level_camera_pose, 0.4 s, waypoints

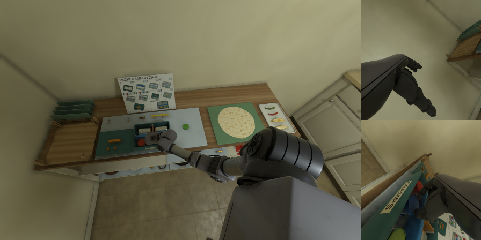R -203 868 351, -21 88 43, -97 -13 -22, 13, tips 13 26 124, 22 65 125, 5 43 74, -11 40 66, -27 38 60. L -310 657 -175, -60 80 -3, 77 56 -32, 96, tips 15 12 123, 26 -105 124, 5 -106 125, -16 -106 122, -40 -102 103. Base. Camera 953, 0 86 51, 100 0 0
R449717338479588543403487478013t500500500i500500500m500500500r500500500l500500500 L423664206440580497577556468096t500500500i500500500m500500500r500500500l500500500 B500500500

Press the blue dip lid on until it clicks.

R449717338479588542403487478014t504500501i500502501m500501500r500500499 L423664206441581497577555468096 B501500500
